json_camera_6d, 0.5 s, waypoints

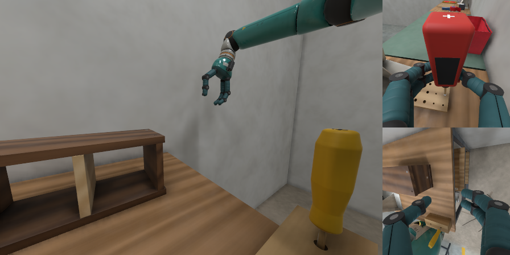R 78 -113 473, -35 93 -9, 76 34 55, 54, tips 0 -36 145, 12 35 147, -12 35 147. L -729 41 -6, -65 53 -54, -68 -9 73, 35, tips 0 26 145, 12 -26 146, -12 -26 146. Base. Camera 215, 0 -99 -14
{"right": {"position": [0.078, -0.113, 0.473], "rotation": [-0.541, -0.126, 0.831, 0.763, 0.343, 0.549], "gripper": 0.054, "thumb": [0.000, -0.036, 0.145], "index": [0.012, 0.035, 0.147], "middle": [-0.012, 0.035, 0.147]}, "left": {"position": [-0.729, 0.041, -0.006], "rotation": [-0.336, -0.845, -0.417, -0.679, -0.090, 0.729], "gripper": 0.035, "thumb": [0.000, 0.026, 0.145], "index": [0.012, -0.026, 0.146], "middle": [-0.012, -0.026, 0.146]}, "base": [0.000, 0.000, 0.000]}

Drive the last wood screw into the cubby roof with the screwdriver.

{"right": {"position": [0.078, -0.113, 0.473], "rotation": [-0.541, -0.126, 0.831, 0.763, 0.343, 0.548], "gripper": 0.054, "thumb": [0.000, -0.036, 0.145], "index": [0.012, 0.036, 0.147], "middle": [-0.012, 0.035, 0.147]}, "left": {"position": [-0.728, 0.044, -0.007], "rotation": [-0.336, -0.845, -0.416, -0.678, -0.089, 0.729], "gripper": 0.020, "thumb": [0.000, -0.009, 0.129], "index": [0.012, 0.004, 0.133], "middle": [-0.012, 0.005, 0.133]}, "base": [0.000, 0.000, 0.000]}
